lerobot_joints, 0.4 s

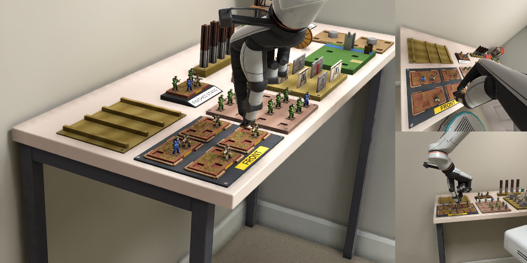R joints -38 23 105 -66 81 100, 555 200 86, 1 -6 -100, 46 -88 6, 0, tips 21 52 176, 23 80 179, 9 62 98, -14 58 87, -31 57 79. Torso joints 464. Camera 427 1264 501, 18 -90 -40, -98 -22 5
{"j1.pos": -38.1, "j2.pos": 23.0, "j3.pos": 105.3, "j4.pos": -66.0, "j5.pos": 80.5, "j6.pos": 99.9, "grip.pos": 0, "thumb_x.pos": 21.4, "thumb_y.pos": 51.6, "thumb_z.pos": 176.4, "index_x.pos": 22.9, "index_y.pos": 79.5, "index_z.pos": 178.6, "middle_x.pos": 9.1, "middle_y.pos": 62.0, "middle_z.pos": 98.2, "ring_x.pos": -14.4, "ring_y.pos": 58.0, "ring_z.pos": 87.0, "little_x.pos": -30.7, "little_y.pos": 57.1, "little_z.pos": 78.8, "t1.pos": 464.3}

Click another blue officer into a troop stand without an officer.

{"j1.pos": -41.8, "j2.pos": 33.1, "j3.pos": 89.6, "j4.pos": -65.8, "j5.pos": 88.5, "j6.pos": 96.1, "grip.pos": 0, "thumb_x.pos": 22.0, "thumb_y.pos": 55.0, "thumb_z.pos": 175.2, "index_x.pos": 23.5, "index_y.pos": 75.2, "index_z.pos": 177.3, "middle_x.pos": 9.0, "middle_y.pos": 62.0, "middle_z.pos": 98.4, "ring_x.pos": -14.6, "ring_y.pos": 58.3, "ring_z.pos": 86.6, "little_x.pos": -29.6, "little_y.pos": 56.2, "little_z.pos": 79.2, "t1.pos": 464.4}
